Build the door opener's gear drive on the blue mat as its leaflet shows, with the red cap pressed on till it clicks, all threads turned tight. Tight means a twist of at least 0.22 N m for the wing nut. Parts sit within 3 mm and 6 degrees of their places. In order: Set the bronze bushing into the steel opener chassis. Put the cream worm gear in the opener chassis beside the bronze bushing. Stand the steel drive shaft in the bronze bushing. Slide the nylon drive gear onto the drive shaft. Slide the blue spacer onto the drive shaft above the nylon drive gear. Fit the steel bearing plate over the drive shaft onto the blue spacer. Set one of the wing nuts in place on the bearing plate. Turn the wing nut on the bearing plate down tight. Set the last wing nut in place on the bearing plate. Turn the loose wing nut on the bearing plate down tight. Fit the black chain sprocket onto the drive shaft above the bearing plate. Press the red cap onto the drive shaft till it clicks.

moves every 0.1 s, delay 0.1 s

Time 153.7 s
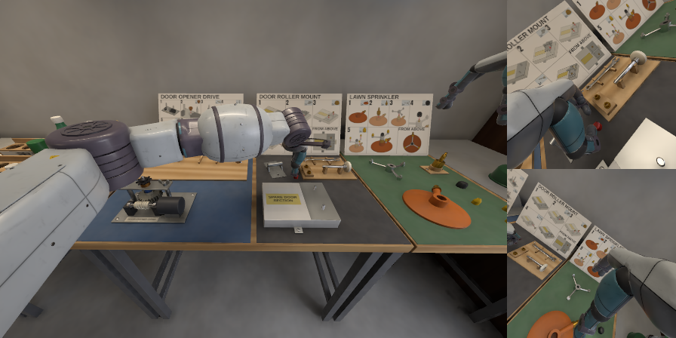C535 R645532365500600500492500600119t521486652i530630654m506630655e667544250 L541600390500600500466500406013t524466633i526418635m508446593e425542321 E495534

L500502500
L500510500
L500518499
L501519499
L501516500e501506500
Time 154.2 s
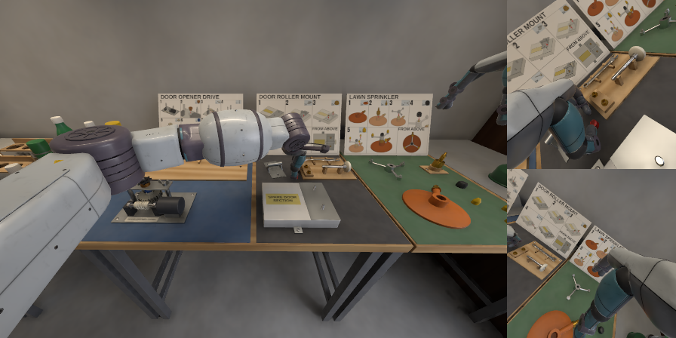C535 R645532365500600500492500600119t521486652i530630654m506630655e667544249 L542606390500600500466500406013t524466633i526418635m508446593e425546321 E495534

L500509500
hold
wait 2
Lt500498500i500501500
Lt500495500i500504500
hold
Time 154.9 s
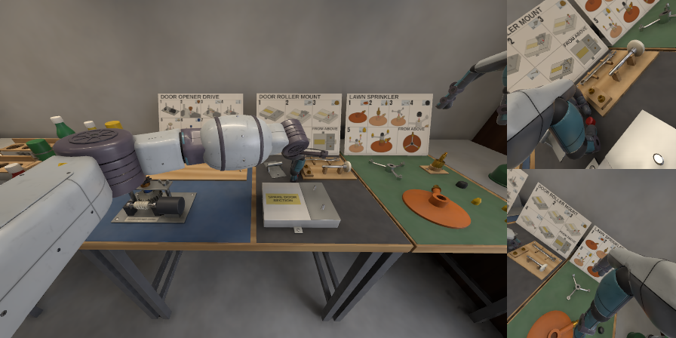C535 R645532365500600500492500600119t521486652i530630654m506630655e667544250 L541608390500600500466500406013t524465633i526418635m508446593e426546321 E495534

Li501505500
Li501505500
Lt500499500
Lt500502500i499500500
Lt500497498i500504498m500500498
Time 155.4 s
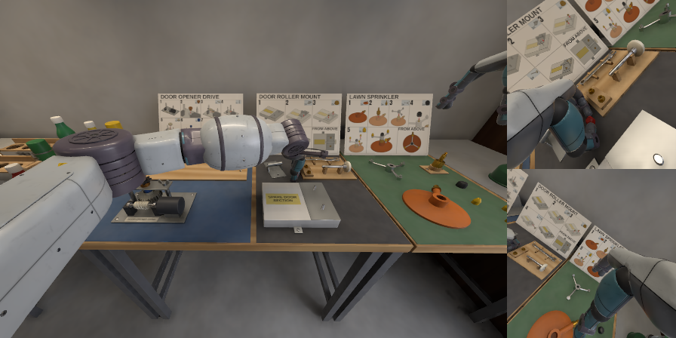C535 R645532365500600500492500600119t521486652i530630654m506630655e667544250 L541608390500600500466500406005t524461633i527425635m509446593e425546321 E495534

Lt501491496i501509496m500501496
Lt502487494i503512494
Lm500500496
Lt502487495i502513494m500500496
Lm500500496
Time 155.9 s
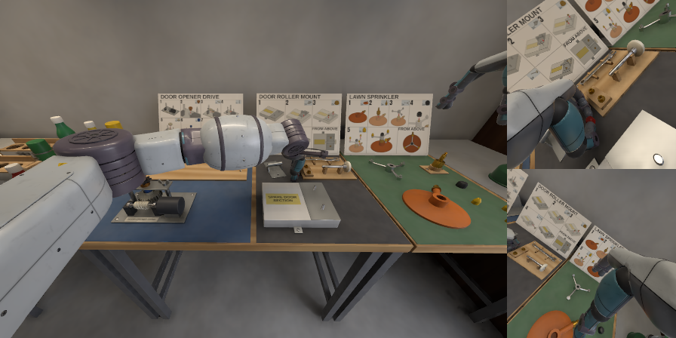C535 R645532365500600500492500600119t521486652i530630654m506630655e667544250 L541608390500600500466500406002t524459632i528427634m509446589e425546321 E495534

Lm500500496
Lm500500496
L500499500
L500489500m500500497
L499477500
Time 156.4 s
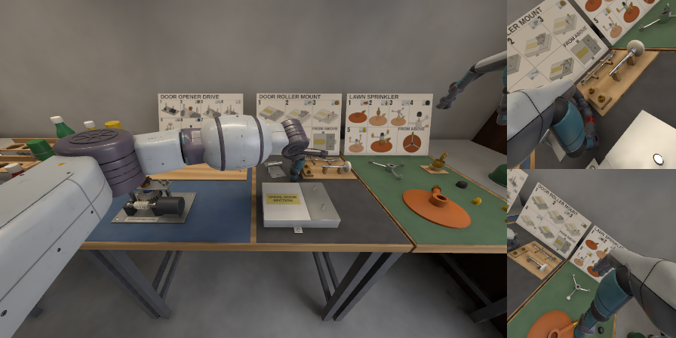C535 R645532365500600500492500600119t521486652i530630654m506630655e667544250 L541608390500600500466500406002t524459632i527427635m509446582e425546321 E495534

L497464499m500499498e498479500
L491459497e491476498
L476464493m500498498e475481494
L459479489e461489490
L448489487e450494485
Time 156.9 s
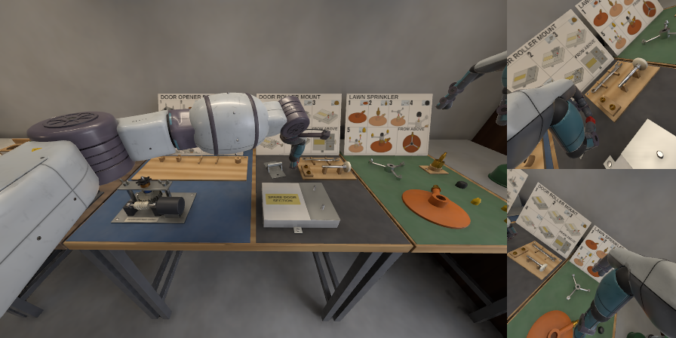C535 R645533365500600500492500600119t521486652i530630654m506630655e666544250 L536591389500600500465500406003t524459632i527427635m509445579e420537320 E495534

L446493486e448497482
L446494485e450498480
L447494485e452499478
L446494485e453497475
L446495485e454498473
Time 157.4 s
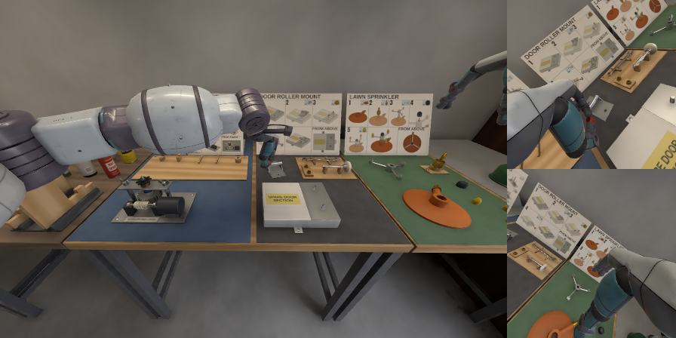C535 R645532365500600500492500600119t521486652i530630654m506630655e667544249 L509586381500600501466501406003t524459632i527427635m509444578e393535310 E495534

L446495485e454498470
L446496485e457500469
L446494486e459499467
L446495485e459500464
L446494485e461499462
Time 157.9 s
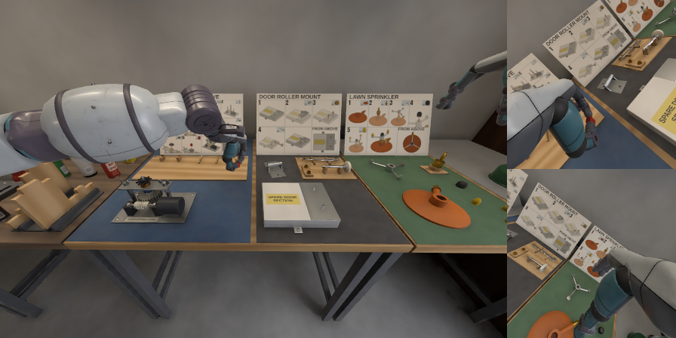C535 R645533365500600500492500600119t521486652i530630654m506630655e667544249 L480583373500600501466501406003t524459632i527427635m509444578e369535294 E495534

L446494485e465500462
L446494486e466501460
L447495485e469500459
L447495486
L447494486
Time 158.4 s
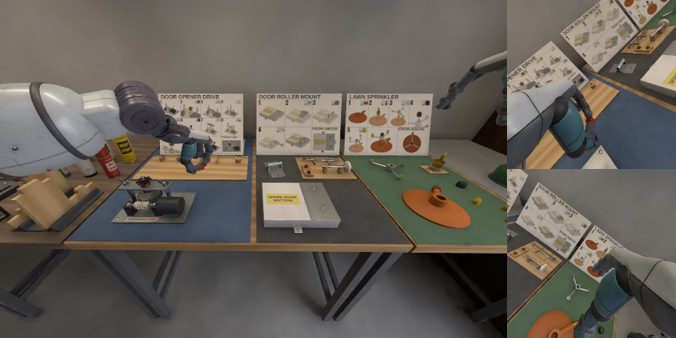C535 R645533365500600500492500600119t521486652i530630654m506630655e667544249 L452580365500600500465501406003t524459632i527427635m509444578e350536272 E495534

L446495485
L447494486e478499457
L449495486
L453495487
L463498490
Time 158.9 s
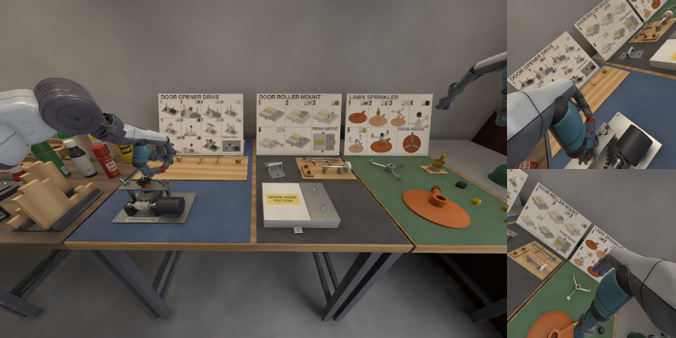C535 R645533365500600500492500600119t521486652i530630654m506630655e667544249 L423577357501600500465500406003t524459632i527427635m509444578e337536249 E495534

L474503493
L487503497
hold
hold
hold
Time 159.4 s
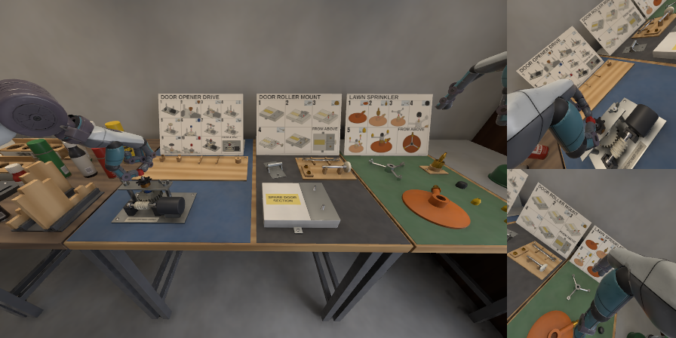C535 R645533365500600500492500600119t521486652i530630654m506630655e667544249 L411577354501600500465500406003t524459632i527427635m509444578e333538239 E495534

hold
L500502499503499501500
L501504498507499500500
L501505498506500500500
L500505499
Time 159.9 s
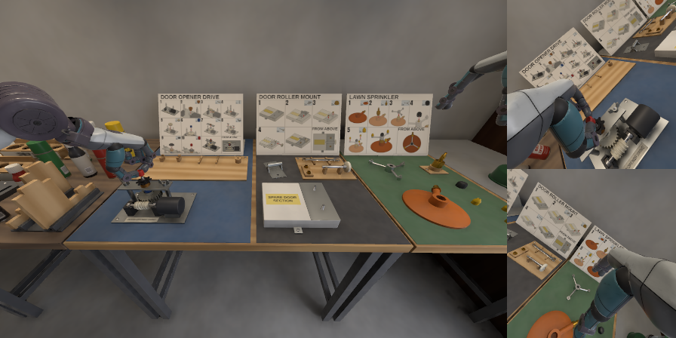C535 R645533365500600500492500600119t521486652i530630654m506630655e667544249 L412578354500600504466504406003t524459632i527427635m509444578e333538237 E495534

L500506500501500500500
L501506500
L500505500
L500505500
L500506500
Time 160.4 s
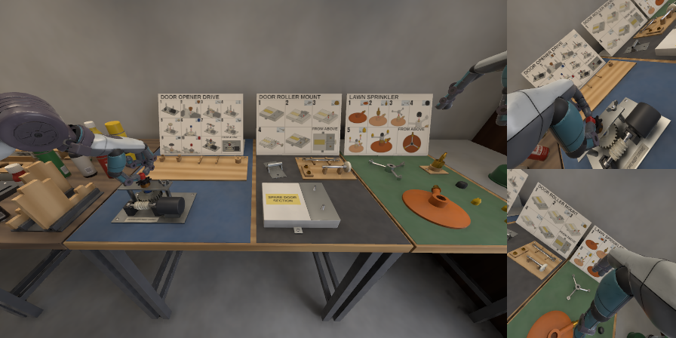C535 R645533365500600500492500600119t521486652i530630654m506630655e667544249 L412581354500600507466507406003t524459632i527427635m509444578e332540236 E495534

L500506500
L500507500
L500509500
hold
hold
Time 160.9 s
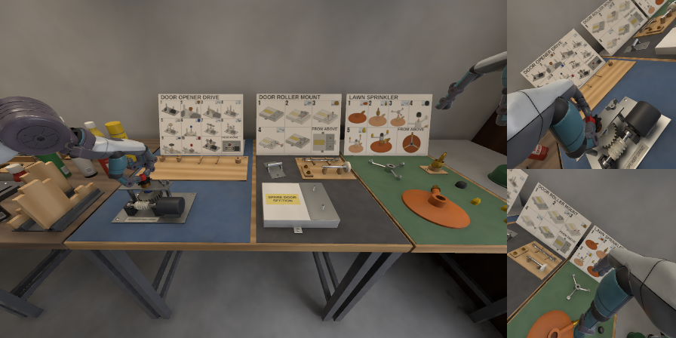C535 R645533365500600500492500600119t521486652i530630654m506630655e667544250 L412582354500600508466507406003t524459632i527427635m509444578e332540236 E495534

L500501501
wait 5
L501502500t501493498i501507497
Lt500499500i500501500
Lt500501500i500499500
hold
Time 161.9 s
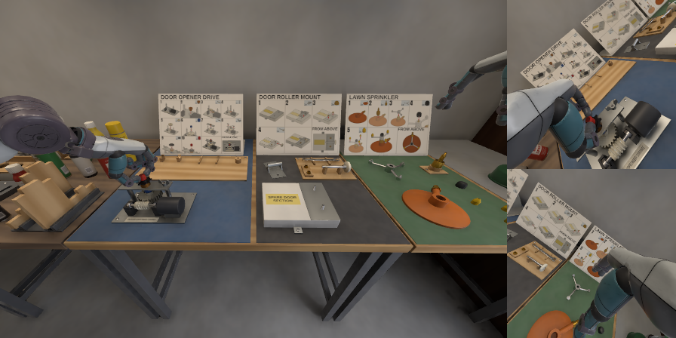C535 R645533365500600500492500600119t521486652i530630654m506630655e667544250 L412582354500600507466507406005t524460632i527426635m509444578e332540236 E495534

L500501500t500501500i500499500
L500498500i500499500
L500492500t500505500i499496500
L500484500t501509500i499490499m500501506
L500475500t501511501i499488500m500502509
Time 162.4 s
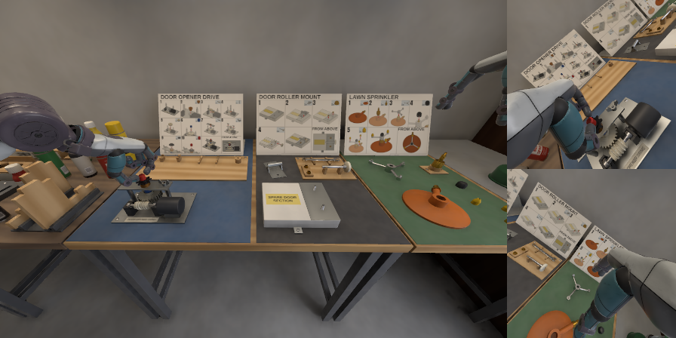C535 R645533365500600500492500600119t521486652i530630654m506630655e667544249 L412580354500600507466507406010t523464632i526423635m509444579e332540236 E495534

L499468499t501510501i499488500m500502509
L494462496m500500507
L487460492i499496500m500500505
L481462488m500499504e496489486
L478468485m500500502
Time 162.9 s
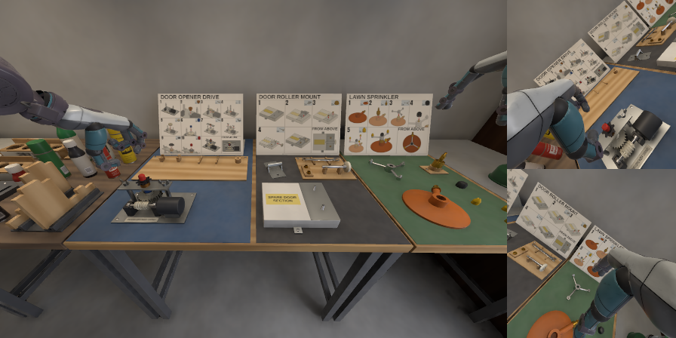C535 R645533365500600500492500600119t521486652i530630654m506630655e667544249 L408561351500600508466507406028t525475633i525409635m509446591e332536235 E495534

L479473486
L483481489
L490489494
hold
hold
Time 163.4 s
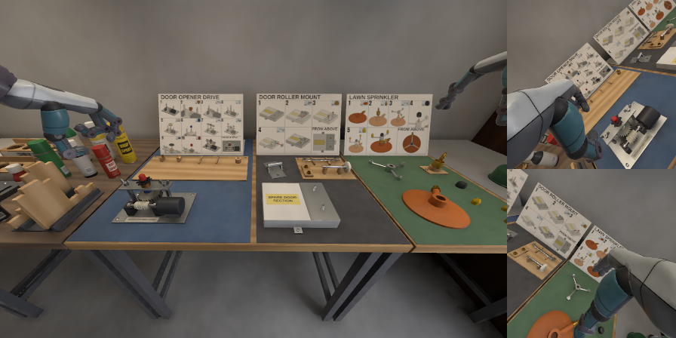C535 R645533365500600500492500600119t521486652i530630654m506630655e667544249 L400551345500600508466507406028t525476633i525408635m509446593e330534227 E495534

hold
hold
hold
hold
hold
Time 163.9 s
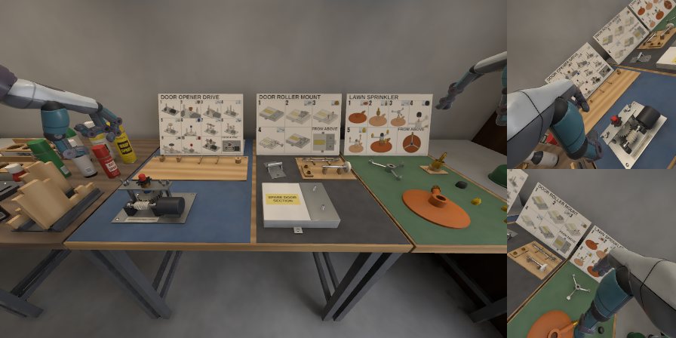C535 R645533365500600500492500600119t521486652i530630654m506630655e667544249 L400551345500600507466507406028t525476633i525408635m509446593e330534228 E495534

hold
hold
hold
hold
hold
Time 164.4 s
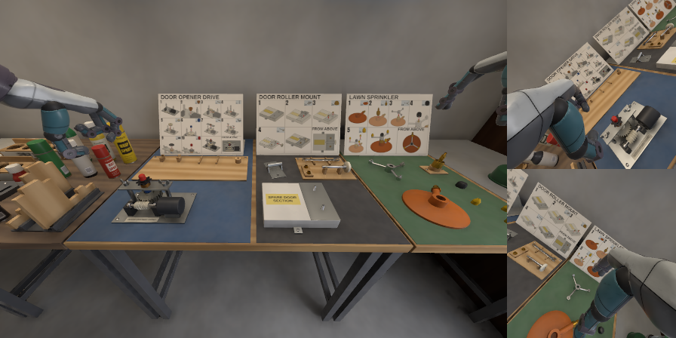C535 R645533365500600500492500600119t521486652i530630654m506630655e667544249 L400551345500600507466507406028t525476633i525408635m509446593e330534228 E495534

done
